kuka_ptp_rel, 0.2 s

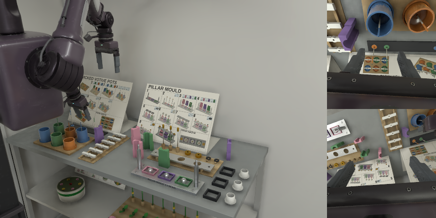R joints 148 -13 -135 84 -29 61 -161, 471 85 421, 0 0 -100, 0 100 0, 110. L joints 77 71 -101 115 -57 -27 134, 449 307 133, 31 4 -95, -12 99 0, 64. Torso joints 873. Base. Camera -325 -970 729, 69 63 -37, 67 -75 -3

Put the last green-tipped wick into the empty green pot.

R: PTP_REL {A1 0.07, A2 0.08, A3 0.04, A4 0.13, A5 0.00, A6 -0.05, A7 0.02}
L: PTP_REL {A1 0.00, A2 -1.87, A3 0.59, A4 -7.03, A5 2.42, A6 4.98, A7 -10.63}
L: GRIP(26.2)
